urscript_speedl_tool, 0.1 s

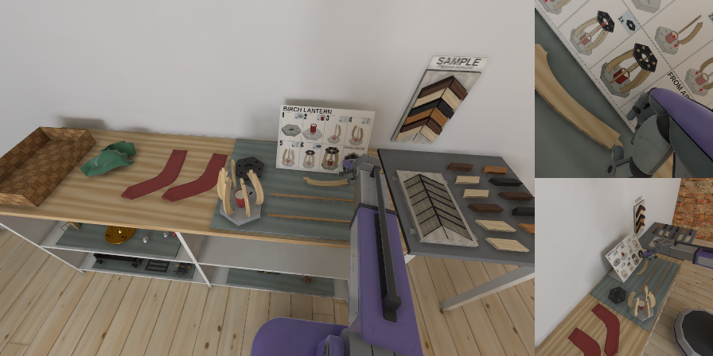R 366 803 706, 12 99 1, -8 0 100, 23, tips 16 18 107, 17 77 105, 6 36 87, -8 31 78, -18 32 71. Base. Head 7 49. Camera 852, 0 75 66, 100 0 0

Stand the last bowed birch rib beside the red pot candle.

speedl(in_tool([-0.009, 0.001, 0.010, 0.00, 0.00, 0.00]), a=5)
rq_move(205)
set_thumb([0.001, -0.023, -0.002])
set_index([-0.010, 0.057, 0.020])
set_middle([0.000, 0.010, 0.019])
set_ring([-0.010, 0.010, 0.020])
set_little([0.000, 0.000, 0.020])
set_base([0.000, 0.000, 0.00])
set_head([0.00, 0.00])
